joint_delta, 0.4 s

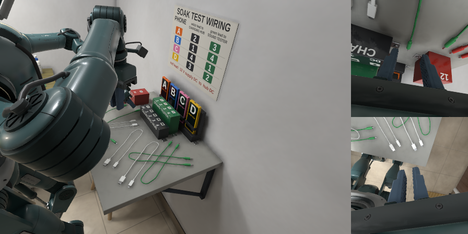R joints 130 59 -96 123 -60 99 -139, 331 -215 313, 6 3 -100, 44 -90 0, 13. L joints 87 41 -106 113 -136 73 94, 515 170 62, 56 10 -82, -17 98 0, 40. Torso joints 413. Base. Camera 192 -689 606, 49 68 -55, 85 -51 14

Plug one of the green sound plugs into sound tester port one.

L462478485490408525584500 B500500500
